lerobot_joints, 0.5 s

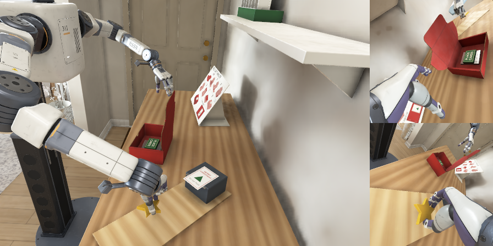R joints 65 63 -98 65 137 -61 -122, 501 -423 919, 17 2 -99, -12 99 0, 36, tips 15 19 124, 23 69 126, 7 70 125, -10 43 56, -22 42 51. L joints 38 79 -62 116 84 -27 -22, 468 277 1025, 15 -10 -98, -65 74 -17, 96, tips 15 12 122, 23 -106 124, 6 -107 126, -10 -40 66, -21 -39 60. Torso joints 858. Camera 574 -954 1485, 2 89 -46, 100 1 6
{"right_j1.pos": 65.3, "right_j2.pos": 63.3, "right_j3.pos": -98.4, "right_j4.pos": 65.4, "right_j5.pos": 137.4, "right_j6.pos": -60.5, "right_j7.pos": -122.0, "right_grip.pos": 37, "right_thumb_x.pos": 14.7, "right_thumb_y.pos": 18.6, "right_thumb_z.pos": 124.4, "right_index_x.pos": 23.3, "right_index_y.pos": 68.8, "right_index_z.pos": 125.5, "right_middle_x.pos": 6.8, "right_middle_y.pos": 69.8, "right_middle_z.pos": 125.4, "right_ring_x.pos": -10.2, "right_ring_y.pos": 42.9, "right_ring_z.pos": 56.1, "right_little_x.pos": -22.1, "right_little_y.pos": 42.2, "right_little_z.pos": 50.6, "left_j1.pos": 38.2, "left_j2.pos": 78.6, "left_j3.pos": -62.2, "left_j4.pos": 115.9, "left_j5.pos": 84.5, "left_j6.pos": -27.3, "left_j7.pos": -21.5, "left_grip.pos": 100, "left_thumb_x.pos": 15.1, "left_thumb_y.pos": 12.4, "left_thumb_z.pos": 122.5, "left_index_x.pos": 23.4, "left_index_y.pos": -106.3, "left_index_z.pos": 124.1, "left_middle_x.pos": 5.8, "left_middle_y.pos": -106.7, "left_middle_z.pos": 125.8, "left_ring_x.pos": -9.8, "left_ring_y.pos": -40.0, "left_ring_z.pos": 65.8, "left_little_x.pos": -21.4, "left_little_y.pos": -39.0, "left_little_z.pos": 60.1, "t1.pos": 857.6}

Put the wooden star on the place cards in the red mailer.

{"right_j1.pos": 65.3, "right_j2.pos": 68.9, "right_j3.pos": -99.8, "right_j4.pos": 83.2, "right_j5.pos": 131.9, "right_j6.pos": -46.9, "right_j7.pos": -108.0, "right_grip.pos": 22, "right_thumb_x.pos": 15.2, "right_thumb_y.pos": 32.2, "right_thumb_z.pos": 122.3, "right_index_x.pos": 23.0, "right_index_y.pos": 62.6, "right_index_z.pos": 124.3, "right_middle_x.pos": 6.4, "right_middle_y.pos": 63.0, "right_middle_z.pos": 122.9, "right_ring_x.pos": -10.6, "right_ring_y.pos": 42.4, "right_ring_z.pos": 55.8, "right_little_x.pos": -21.7, "right_little_y.pos": 42.2, "right_little_z.pos": 50.5, "left_j1.pos": 38.2, "left_j2.pos": 78.9, "left_j3.pos": -62.1, "left_j4.pos": 116.1, "left_j5.pos": 84.7, "left_j6.pos": -27.2, "left_j7.pos": -21.6, "left_grip.pos": 100, "left_thumb_x.pos": 15.0, "left_thumb_y.pos": 12.4, "left_thumb_z.pos": 122.5, "left_index_x.pos": 23.4, "left_index_y.pos": -106.3, "left_index_z.pos": 123.7, "left_middle_x.pos": 5.8, "left_middle_y.pos": -106.7, "left_middle_z.pos": 125.9, "left_ring_x.pos": -9.9, "left_ring_y.pos": -40.0, "left_ring_z.pos": 65.6, "left_little_x.pos": -21.1, "left_little_y.pos": -39.1, "left_little_z.pos": 59.3, "t1.pos": 857.4}
